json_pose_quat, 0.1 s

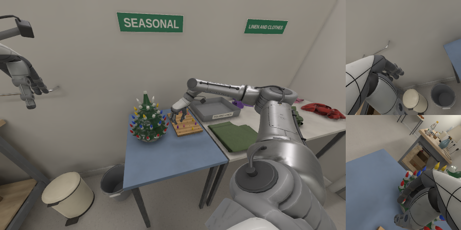R 570 -439 160, 7 -3 -100, 26 97 -2, 23, tips 15 31 134, 25 70 136, 6 70 135, -11 44 71. L 628 72 444, 0 0 -100, -100 0 0, 104, tips 9 10 133, 25 -112 135, 6 -113 135, -11 -113 131. Base. Head -37 33. Camera 126 -56 586, 67 -51 -55, -61 -80 0
{"right": {"position": [0.570, -0.439, 0.160], "rotation": [0.036, 0.129, 0.991, -0.013], "gripper": 0.023, "thumb": [0.015, 0.031, 0.134], "index": [0.025, 0.070, 0.136], "middle": [0.006, 0.070, 0.135], "ring": [-0.011, 0.044, 0.071]}, "left": {"position": [0.628, 0.072, 0.444], "rotation": [0.000, -0.707, 0.707, 0.001], "gripper": 0.104, "thumb": [0.009, 0.010, 0.133], "index": [0.025, -0.112, 0.135], "middle": [0.006, -0.113, 0.135], "ring": [-0.011, -0.113, 0.131]}, "base": [0.000, 0.000, 0.000], "head": [-0.652, 0.575]}

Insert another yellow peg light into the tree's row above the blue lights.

{"right": {"position": [0.568, -0.486, 0.139], "rotation": [0.017, 0.103, 0.995, -0.010], "thumb": [0.015, 0.031, 0.135], "index": [0.026, 0.070, 0.136]}}
